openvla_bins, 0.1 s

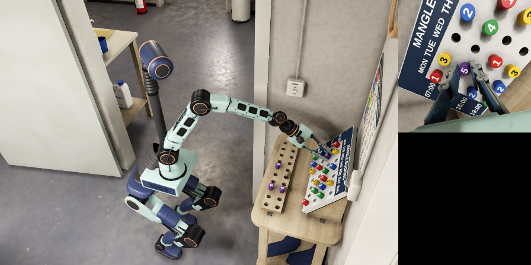R 579 100 1568, 81 57 10, -58 81 8, 24. Base. Camera 2115, -10 -73 -68

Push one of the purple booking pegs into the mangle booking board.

128 128 128 128 128 128 1 128 128 128
